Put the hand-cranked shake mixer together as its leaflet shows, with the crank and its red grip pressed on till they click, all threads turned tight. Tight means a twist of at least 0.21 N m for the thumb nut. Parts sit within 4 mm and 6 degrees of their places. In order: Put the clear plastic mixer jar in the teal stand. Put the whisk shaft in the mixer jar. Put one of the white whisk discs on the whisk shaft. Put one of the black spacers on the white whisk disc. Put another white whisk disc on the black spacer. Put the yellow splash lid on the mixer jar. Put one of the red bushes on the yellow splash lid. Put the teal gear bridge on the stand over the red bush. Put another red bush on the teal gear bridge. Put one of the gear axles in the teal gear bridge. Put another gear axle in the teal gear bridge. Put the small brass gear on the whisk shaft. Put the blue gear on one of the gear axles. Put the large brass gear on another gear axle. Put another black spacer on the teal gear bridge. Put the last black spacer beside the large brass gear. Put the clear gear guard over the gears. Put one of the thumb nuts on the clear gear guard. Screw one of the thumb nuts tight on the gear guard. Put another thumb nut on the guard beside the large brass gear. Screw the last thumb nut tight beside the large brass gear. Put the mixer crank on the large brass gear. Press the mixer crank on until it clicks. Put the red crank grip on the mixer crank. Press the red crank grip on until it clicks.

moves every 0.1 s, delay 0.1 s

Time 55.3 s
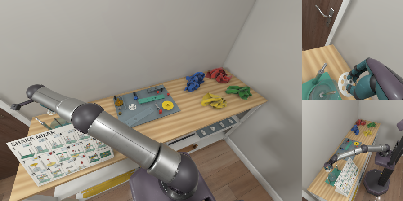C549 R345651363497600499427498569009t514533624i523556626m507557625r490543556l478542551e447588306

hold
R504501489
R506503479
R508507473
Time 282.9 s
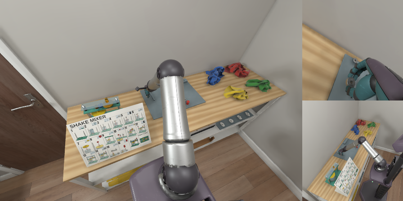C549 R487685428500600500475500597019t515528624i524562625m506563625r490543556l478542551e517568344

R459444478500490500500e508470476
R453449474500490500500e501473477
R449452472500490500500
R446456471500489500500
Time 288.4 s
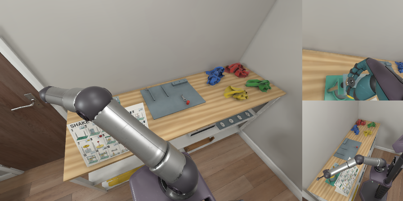C549 R388652373499600500525500597019t515529624i524563625m506564625r490543556l478542551e458569305

hold
R502497499500477500500t502511497i498493498
R502497500500454500500t501504499i499497499m500497499
R503496500500435500500t500499500i500501500m500501500
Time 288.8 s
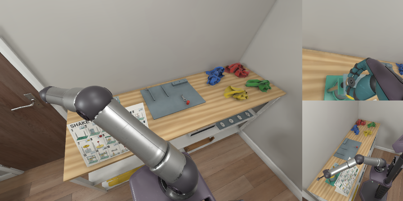C549 R389652373500600499508500600020t516528624i524563625m506564625r490543556l478542551e462565306

R503497500500427500500t499498500i501503500m500503500
R503497499500428500500t498496500i500505500m500506500
R502497499501432501500t498495500i500508500m500507500r500499504l501498502e562501564
R501497499501435502500t499497500i499507500l501497503
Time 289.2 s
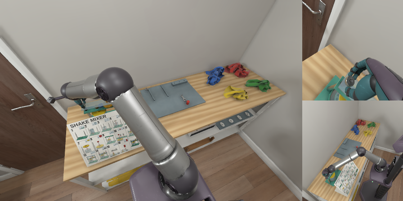C549 R389653373503600498437503578030t515524624i524569626m506569625r490542557l478541552e477558319

R501496500501437503500m500502500r501497504l500499504
R502495501500437503500i499500500r500499505l500499504
R502494502500435503500i500498500r500499505
R502494502499433503500t500503500i500496500m500496500r500500505l501500504
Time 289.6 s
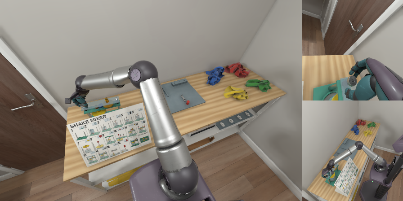C549 R388653372504600500402503521034t515523624i523572626m506572625r490540563l478539557e494572342

R502495503499433503500t500504500i500494500m500495500
R502497502499434503500t500504500i500494500m500495500
R502498501499443503500t500504500i500494500m500495500l500500501
R502499499499461502500t500503500i500497500m500495500
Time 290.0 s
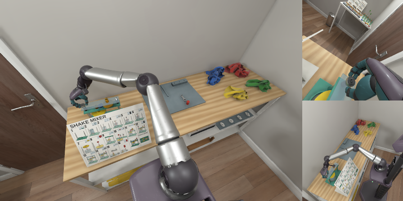C549 R388652373501600502412502453024t515527624i524567626m506566625r490540566l479539559e490594350

R503499499499487501500t500503500i500499499m500500499
R503499499499518500500t500499500i500497499m500499499
R504498500499542500500t500505499i500494499m500497499r500500499l500500499e536468504
R503497500500557501500t501510497i499492498m500493498r500500497l500500497e537449495
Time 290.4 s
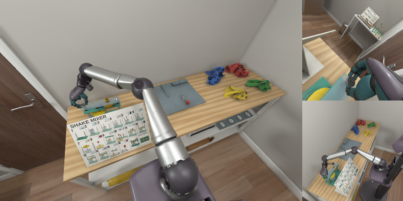C549 R388652373501600501410502456022t515528624i524565626m506565625r490540566l479539560e491593350

R503498500500564501500t502514496i499491497m500492497l501500497
R502498500500565501500t502512497m500492497r500500497
R502498499500564502500r500500497l501501498
R502498499501563502500i498492498r500500497l501500498
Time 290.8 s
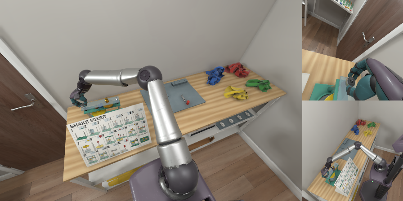C549 R388652373503600500402503522019t514529624i524564625m506564625r490540562l479539556e494572342

R502497499501563502500t503512497r500500497l500500498e448447424
R502497499501563502500r500500497l500500498
R502497499502566502500
R502497499502570501500r500501497l500501498
